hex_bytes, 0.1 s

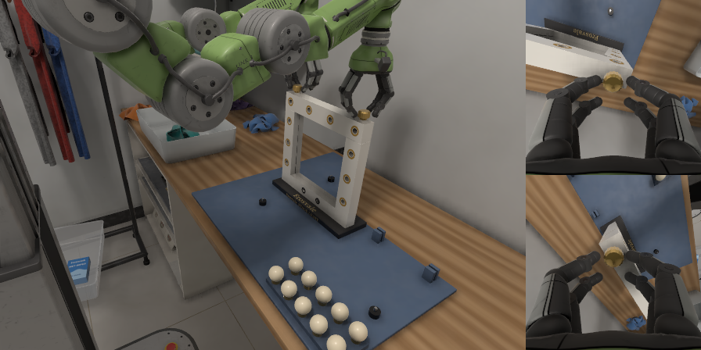R 248 252 771, 0 100 0, -100 0 -7, 35, tips 18 -26 146, 18 25 147, -18 25 147, -18 -25 146. L 120 253 997, 0 100 0, -71 0 70, 35, tips 19 25 146, 18 -25 147, -18 -25 146, -18 25 147. Base. Camera 1391, 1 50 87, 100 -2 0

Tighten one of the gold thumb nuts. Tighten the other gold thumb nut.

80A82E80B7F27E953FB908008008008008008008008008008008008008068317FA80C7FF51BB9D800800800800800800800800800800800800800800800
